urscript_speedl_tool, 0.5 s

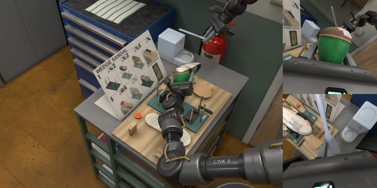R 335 823 1130, -53 84 -7, -18 -3 98, 17. L 194 854 880, 33 5 94, 86 -43 -27, 74. Base. Camera 1096, 0 74 67, 100 0 0

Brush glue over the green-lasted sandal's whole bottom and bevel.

speedl(in_tool([-0.058, 0.168, 0.163, -0.02, 0.01, -0.38]), a=5) # right
rq_move(255) # right
speedl(in_tool([0.003, -0.003, -0.003, -0.02, 0.02, 0.08]), a=5) # left
rq_move(104) # left
set_base([0.000, 0.000, 0.000])
